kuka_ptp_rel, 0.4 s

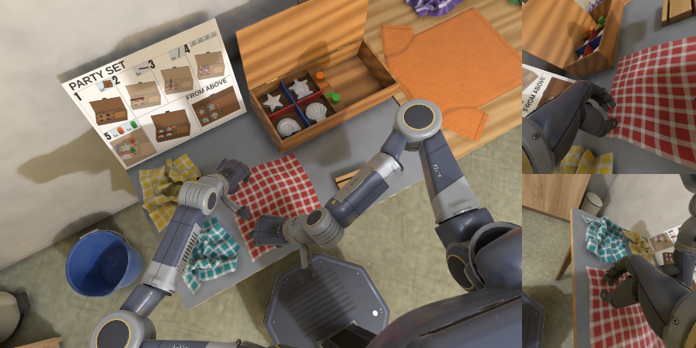R joints 10 85 -104 113 46 -57 61, 334 109 42, 2 1 -100, 55 84 2, 15, tips 15 32 125, 24 62 126, 6 62 125, -10 40 66, -22 40 58. L joints 46 83 -99 91 95 -44 -19, 518 104 41, 1 -2 -100, -52 86 -2, 21, tips 14 -29 124, 25 -65 126, 5 -65 126, -10 -40 64, -21 -39 58. Torso joints 481. Base. Camera 239 165 946, 29 -14 -95, -47 -88 -1

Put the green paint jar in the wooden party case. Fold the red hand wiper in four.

R: PTP_REL {A1 4.76, A2 2.80, A3 -2.00, A4 0.18, A5 6.32, A6 8.89, A7 -11.79}
R: GRIP(35.6)
R: SET_thumb({thumb_x -0.2, thumb_y -7.6, thumb_z 0.0})
R: SET_index({index_x 0.0, index_y 7.2, index_z 0.0})
R: SET_middle({middle_x -0.1, middle_y 7.7, middle_z 0.1})
L: PTP_REL {A1 -3.06, A2 -2.24, A3 2.94, A4 -4.05, A5 5.44, A6 -5.12, A7 -12.55}
L: GRIP(40.7)
L: SET_thumb({thumb_x 1.1, thumb_y 7.1, thumb_z 1.3})
L: SET_index({index_x -1.4, index_y -7.7, index_z -0.1})
L: SET_middle({middle_x 0.7, middle_y -7.5, middle_z 0.0})
L: SET_ring({ring_x 0.0, ring_y 0.1, ring_z 1.2})
L: SET_little({little_x 0.3, little_y 0.2, little_z 1.3})
SET_torso({t1 3.9})
